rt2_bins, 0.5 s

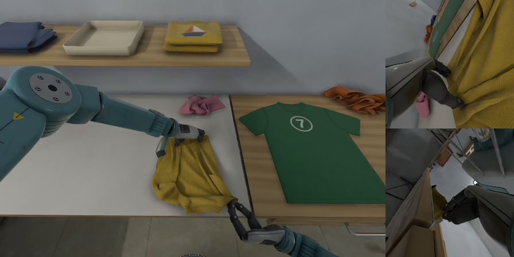R 297 -121 58, 85 52 10, -52 80 30, 0, tips 16 40 124, 23 54 126, 4 51 126. L 558 18 18, 29 3 -96, -24 97 -4, 79, tips 14 -2 125, 21 -95 126, 4 -96 126. Base. Head 0 50. Camera 130 0 604, 65 0 -76, 0 -100 0

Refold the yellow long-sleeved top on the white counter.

0 131 128 126 130 131 127 168 126 101 134 129 151 132 128 147 131 128 128 128 128 128 128 37 128 130 128 128 127 128 128 128 128 128 128 128 128 128
